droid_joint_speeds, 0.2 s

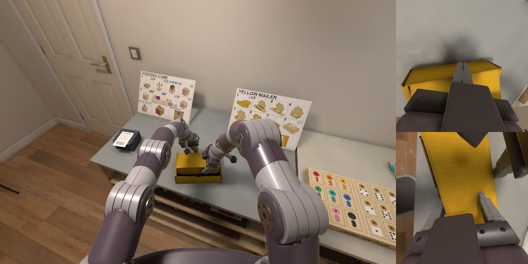R joints -10 37 30 79 45 23 -121, 538 -42 104, 22 32 -92, 97 -4 22, 71. L joints -11 76 5 38 25 51 -10, 652 4 76, 14 -36 -92, -14 -93 35, 1. Torso joints 738. Base. Camera 25 -1 819, 72 -1 -69, -1 -100 0

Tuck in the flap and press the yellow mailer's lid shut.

[-0.07, -0.22, 0.26, 0.12, 0.31, -0.19, -0.26, 0.01, 0.00, -0.03, 0.02, 0.03, 0.01, -0.02, -0.01, 0.94, 0.000, 0.000, 0.000, 0.00]
